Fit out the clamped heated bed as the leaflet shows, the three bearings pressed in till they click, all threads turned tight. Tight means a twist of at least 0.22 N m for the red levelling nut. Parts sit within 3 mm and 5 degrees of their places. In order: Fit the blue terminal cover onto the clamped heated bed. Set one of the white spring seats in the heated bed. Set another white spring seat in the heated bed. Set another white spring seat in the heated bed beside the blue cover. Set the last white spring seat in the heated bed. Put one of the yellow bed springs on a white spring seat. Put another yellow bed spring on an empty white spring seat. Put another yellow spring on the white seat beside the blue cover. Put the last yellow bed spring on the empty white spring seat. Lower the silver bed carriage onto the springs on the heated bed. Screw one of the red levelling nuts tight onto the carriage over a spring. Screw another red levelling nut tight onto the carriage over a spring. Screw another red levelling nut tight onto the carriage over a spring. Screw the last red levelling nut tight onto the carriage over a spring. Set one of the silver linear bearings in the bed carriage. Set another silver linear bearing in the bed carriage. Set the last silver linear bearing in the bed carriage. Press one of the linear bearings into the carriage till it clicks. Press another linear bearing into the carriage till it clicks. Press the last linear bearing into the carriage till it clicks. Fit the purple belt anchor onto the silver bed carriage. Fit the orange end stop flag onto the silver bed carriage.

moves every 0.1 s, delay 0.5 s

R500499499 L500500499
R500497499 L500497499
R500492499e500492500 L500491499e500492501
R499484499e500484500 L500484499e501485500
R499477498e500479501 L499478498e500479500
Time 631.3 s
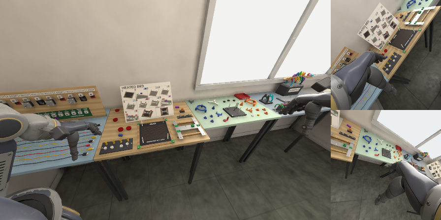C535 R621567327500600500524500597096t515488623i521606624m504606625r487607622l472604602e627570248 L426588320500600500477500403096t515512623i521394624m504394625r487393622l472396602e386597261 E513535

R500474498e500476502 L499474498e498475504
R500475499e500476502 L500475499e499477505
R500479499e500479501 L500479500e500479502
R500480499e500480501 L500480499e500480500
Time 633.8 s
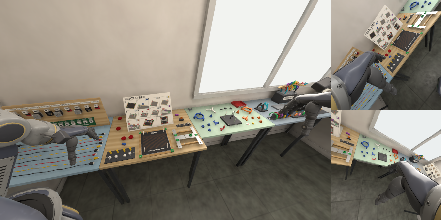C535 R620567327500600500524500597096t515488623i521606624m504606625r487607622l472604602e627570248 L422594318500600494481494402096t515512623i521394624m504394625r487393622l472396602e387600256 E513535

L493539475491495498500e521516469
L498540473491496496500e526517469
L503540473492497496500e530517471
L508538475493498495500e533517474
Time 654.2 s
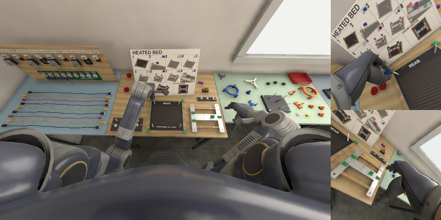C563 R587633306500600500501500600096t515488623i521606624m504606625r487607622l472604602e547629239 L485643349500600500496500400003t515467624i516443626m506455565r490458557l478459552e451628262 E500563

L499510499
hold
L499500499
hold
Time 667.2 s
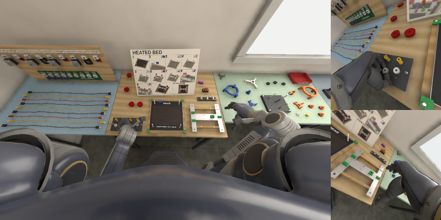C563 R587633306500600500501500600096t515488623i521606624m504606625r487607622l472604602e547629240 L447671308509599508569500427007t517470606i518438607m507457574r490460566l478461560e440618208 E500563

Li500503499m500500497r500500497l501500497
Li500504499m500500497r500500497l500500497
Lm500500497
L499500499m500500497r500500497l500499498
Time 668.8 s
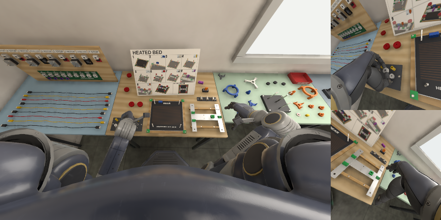C563 R587633307500600500501500600096t515488623i521606624m504606625r487607622l472604602e547629240 L458657314510599506549500413005t518468606i518439608m507456564r490458558l478459552e439621213 E500563

L544495523500515500500
L544494523500516500500
L544494523500516499500
L544495522501515499500
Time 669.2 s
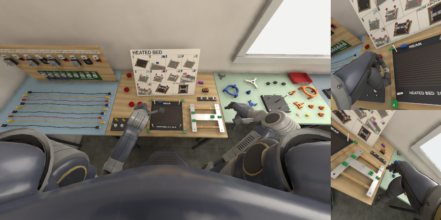C563 R587633306500600500501500600096t515488623i521606624m504606625r487607622l472604602e547629239 L478655324512599503527500404005t518468606i518439608m507456564r490458558l478459552e441627229 E500563

L544495522501515499500
L543495522500515499500
L539496520500514500500
L532499517501512500500
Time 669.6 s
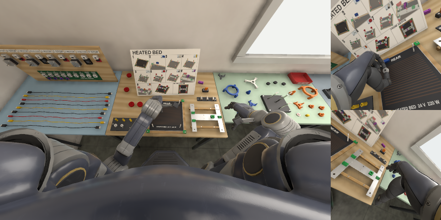C563 R587633306500600500501500600096t515488623i521606624m504606625r487607622l472604602e547629239 L498653334512599500504500400005t518468606i518439608m507456564r490458558l478459552e447630247 E500563

L521503511501508499500
L509507504
L502508500
L500508499
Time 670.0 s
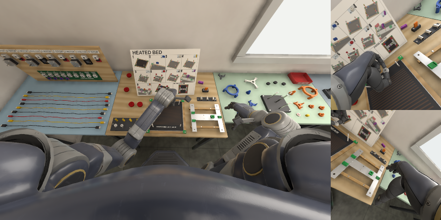C563 R587633306500600500501500600096t515488623i521606624m504606625r487607622l472604602e547629239 L515651343512599498483500401005t518468606i518439608m507456564r490458558l478459552e454628264 E500563

hold
hold
hold
hold
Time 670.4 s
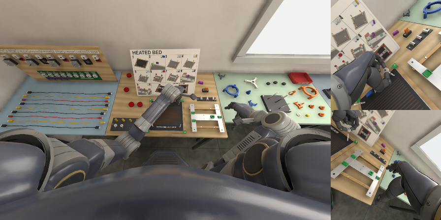C563 R587633306500600500501500600096t515488623i521606624m504606625r487607622l472604602e547629239 L525653348511599496471500404005t518468606i518439608m507456564r490458558l478459552e458625271 E500563

hold
L498501499
L498503499
L498503499
L499503499
L499504499
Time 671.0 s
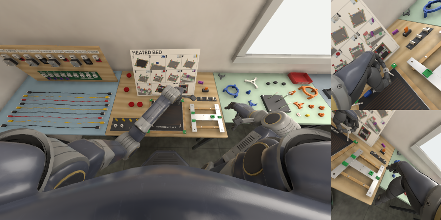C563 R587633306500600500501500600096t515488623i521606624m504606625r487607622l472604602e547629239 L526654348512599497471500404005t518468606i518439608m507456564r490458558l478459552e458625271 E500563

L499505499
hold
hold
hold
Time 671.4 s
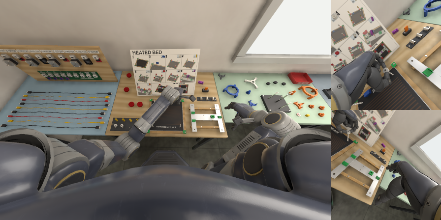C563 R587633306500600500501500600096t515488623i521606624m504606625r487607622l472604602e547629239 L525656348512599497471500404005t518468606i518439608m507456564r490458558l478459552e458626270 E500563

Lt499498499r500499500
hold
hold
L500510499
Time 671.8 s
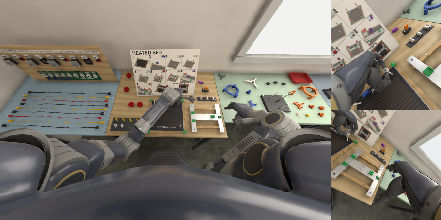C563 R587633306500600500501500600096t515488623i521606624m504606625r487607622l472604602e547629239 L525657348512599497471500404005t518468606i518439608m507456564r490458558l478459552e457626270 E500563

L500521499
L499525499
L499522499
L499516499
L499509499t500499499i501503499
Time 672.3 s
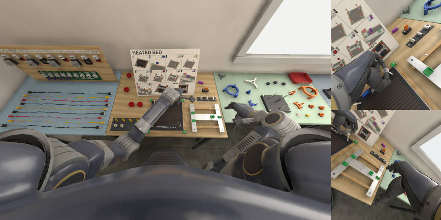C563 R587633306500600500501500600096t515488623i521606624m504606625r487607622l472604602e547629239 L525657348512599497471500404005t517468606i518439608m507456564r490458558l478459552e457626270 E500563

Li500501500
L499500499t500501500i500499500
Lt500503500i500498499
Lt500504500i500497499
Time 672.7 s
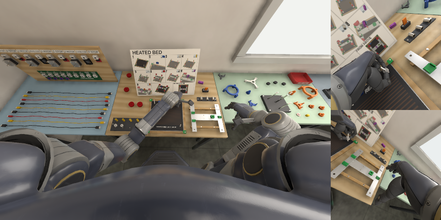C563 R587633306500600500501500600096t515488623i521606624m504606625r487607622l472604602e547629239 L525667348512599497471500404005t517467606i518440608m507456564r490458558l478459552e457626268 E500563

Lt500505502i500496500
Lt500504500i499495500m500501504r500502503l500500502
Lm500500506r500502504l500501503
Lm500501507r500503504
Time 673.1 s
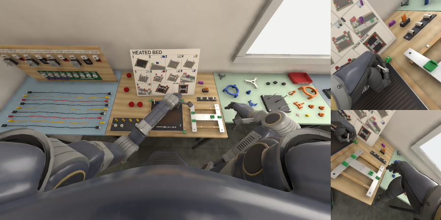C563 R587633306500600500501500600096t515488623i521606624m504606625r487607622l472604602e547629239 L525670348512599497471500404005t517468606i518439608m507456564r490458558l478459552e457627268 E500563

Lm499500506r500502503l501503504
Lr500500502l501502503
Lr500500502l501501503
hold
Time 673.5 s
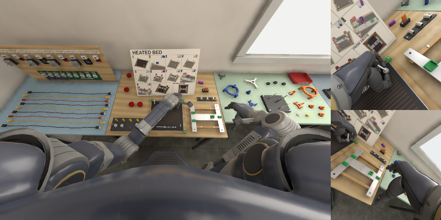C563 R587633306500600500501500600096t515488623i521606624m504606625r487607622l472604602e547629239 L525670348512599497471500404013t517473607i518434608m507456565r490458558l478459552e457627268 E500563

Lm500500501r500500502
Ll500500501
L500497499r500499501
L499488499l500499501
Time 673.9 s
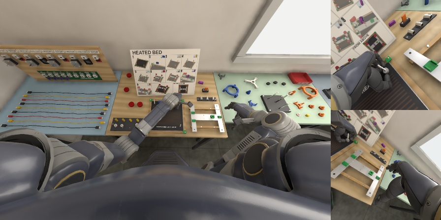C563 R587633306500600500501500600096t515488623i521606624m504606625r487607622l472604602e547629239 L525670348512599497471500404014t517474606i517432607m506457573r490461563l479462557e457627268 E500563

L498477499500499500500
L493474496500494500500
L488477492500489499500
L482485488500486499500
L478492487500484499500
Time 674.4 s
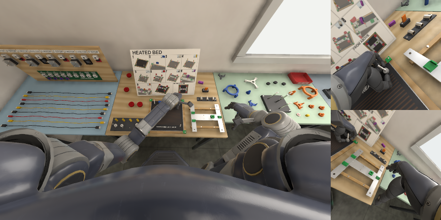C563 R587633306500600500501500600096t515488623i521606624m504606625r487607622l472604602e547629239 L525669348512599497471500404015t517474606i517432607m506457574r491460565l479462559e457627268 E500563

L474498485500482499500
L471500482501482499500
L469501481501482499500
L468501481500482499500
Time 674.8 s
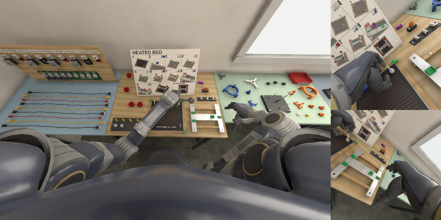C563 R587633306500600500501500600096t515488623i521606624m504606625r487607622l472604602e547629239 L521658346513599499483501402015t517474606i517432607m506457574r491460566l479461559e456627267 E500563

L468501481500483500500
L468501482500483500500
L469501482500482499500
L469501481500482499500
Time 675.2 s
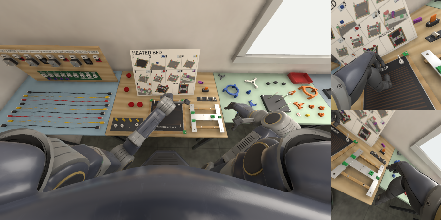C563 R587633306500600500501500600096t515488623i521606624m504606625r487607622l472604602e547629239 L510658339515599503510502400015t517474606i517432607m506457574r491460566l479461559e452629258 E500563

L468501481500482499500
L468501481500482499500
L469501481500483500500
L469501481500483500500
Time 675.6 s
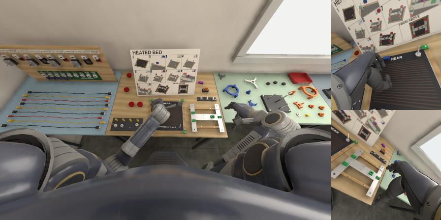C563 R587633306500600500501500600096t515488623i521606624m504606625r487607622l472604602e547629239 L496658332515599507536502407015t517474606i517432607m506457574r491460566l479461559e447630248 E500563

L468501481500482499500
L469501481500482499500
L470501482500483499500
L472502483500483499500
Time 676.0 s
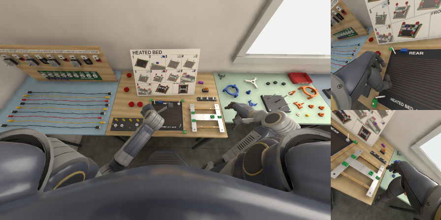C563 R587633306500600500501500600096t515488623i521606624m504606625r487607622l472604602e547629239 L481659324514598512560501420015t517474606i517432607m506457574r491460566l479461559e442629239 E500563

L475502485500484500500
L479504488500486500500
L486507491500492500500
L492509494
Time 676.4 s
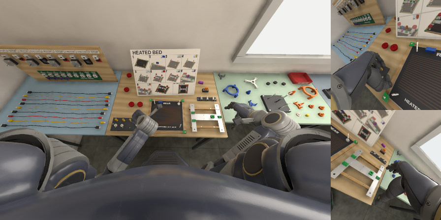C563 R587633307500600500501500600096t515488623i521606624m504606625r487607622l472604602e547629239 L468659316511598515580500439015t517474606i517432607m506457574r491460566l479461559e439627230 E500563

L496509497
L499508499
L500505499
hold
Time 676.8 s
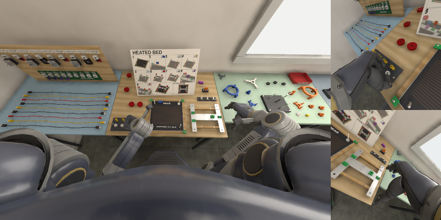C563 R587633307500600500501500600096t515488623i521606624m504606625r487607622l472604602e547629239 L457661311509598518591500459015t517474606i517432607m506457574r491460566l479461559e438626224 E500563

hold
hold
hold
L501507500
